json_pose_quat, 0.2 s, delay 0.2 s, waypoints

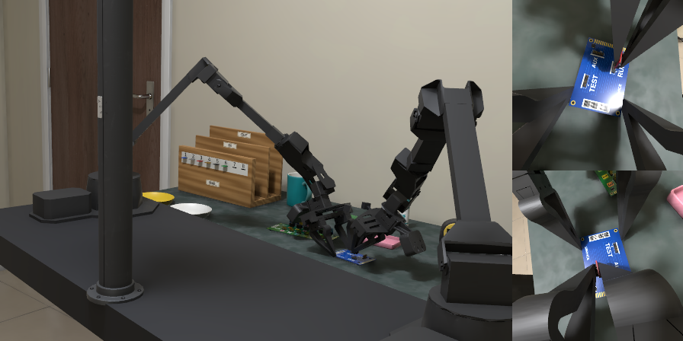R 408 -1 791, -2 56 -83, 100 3 0, 5. L 418 54 772, 1 -50 -86, -100 -2 0, 59. Camera -690 -840 1230, 67 72 -19, 74 -67 4
{"right": {"position": [0.408, -0.001, 0.791], "rotation": [0.213, -0.665, -0.686, -0.203], "gripper": 0.005}, "left": {"position": [0.418, 0.054, 0.772], "rotation": [0.183, 0.691, -0.674, 0.187], "gripper": 0.059}}

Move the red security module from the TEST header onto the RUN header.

{"right": {"position": [0.408, -0.001, 0.789], "rotation": [0.213, -0.659, -0.692, -0.204], "gripper": 0.000}, "left": {"position": [0.417, 0.054, 0.772], "rotation": [0.183, 0.692, -0.673, 0.187], "gripper": 0.049}}
